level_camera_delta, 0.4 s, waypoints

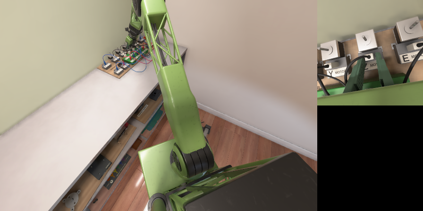R -284 592 1080, -46 85 27, 52 1 86, 27. Base. Head -20 55. Camera 632, 0 82 57, 100 0 0

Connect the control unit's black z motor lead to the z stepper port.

R512469493500500500500 B500500500 E500500
